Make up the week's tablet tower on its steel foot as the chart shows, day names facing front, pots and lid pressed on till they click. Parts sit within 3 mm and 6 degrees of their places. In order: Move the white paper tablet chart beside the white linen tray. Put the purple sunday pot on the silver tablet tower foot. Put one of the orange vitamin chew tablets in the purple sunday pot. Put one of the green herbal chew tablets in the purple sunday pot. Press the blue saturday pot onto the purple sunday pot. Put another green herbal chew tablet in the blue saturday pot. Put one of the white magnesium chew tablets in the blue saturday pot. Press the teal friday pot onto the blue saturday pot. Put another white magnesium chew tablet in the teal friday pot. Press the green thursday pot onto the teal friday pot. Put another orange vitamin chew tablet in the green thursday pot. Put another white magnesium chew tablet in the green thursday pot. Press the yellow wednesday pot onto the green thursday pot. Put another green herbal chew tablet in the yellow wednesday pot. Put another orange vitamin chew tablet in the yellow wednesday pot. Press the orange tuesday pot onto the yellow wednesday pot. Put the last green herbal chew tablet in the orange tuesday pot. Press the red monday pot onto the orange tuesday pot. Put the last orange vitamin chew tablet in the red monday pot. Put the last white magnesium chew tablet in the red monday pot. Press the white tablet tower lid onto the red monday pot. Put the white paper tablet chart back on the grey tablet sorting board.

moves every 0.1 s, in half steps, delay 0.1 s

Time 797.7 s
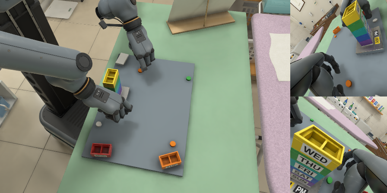C556 R467655343500600500596500470015t517524608i526569609m506544575r487540567e393540321 L488656394508600505453500588015t517476607i526432609m506456575r487459567e468616504

hold
hold
R500498500
R500502500
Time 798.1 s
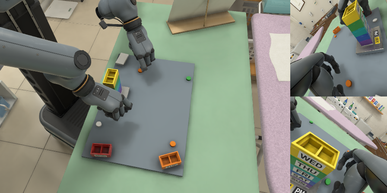C556 R467653343499600500596501470015t517524608i526569609m506544575r487540567e392538321 L488656394508600505453500588015t517476607i526432609m506456575r487459567e468616504

R501516502496500500500
R501534502491500501500
R501548502491500501500
R500552500491500501500
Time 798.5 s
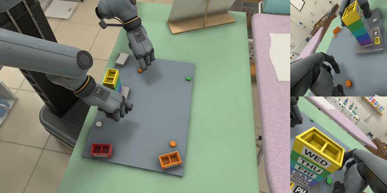C556 R467656343499600497596500471015t517524608i526569609m506544575r487540567e394541321 L488656394508600505453500588015t517476607i526432609m506456575r487459567e468616504

R500542500492500502500
R499530503494500501500
R501518502
R498514501
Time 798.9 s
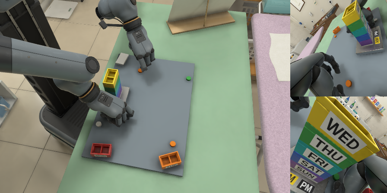C556 R467666343498600491596500471015t517524608i526569609m506544575r487540567e399548321 L488656394508600505453500588015t517476607i526432609m506456575r487459567e468616504

hold
hold
hold
R499492498505500501500
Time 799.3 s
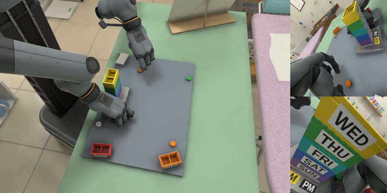C556 R467666343498600491596499471014t517525607i526568609m506544575r487540567e399549321 L488656394508600505453500588015t517476607i526432609m506456575r487459567e468616504

R498476497511500498500
R499452498512500497500
R498438501511500498500e475448501
R500444500506500499500e481452504
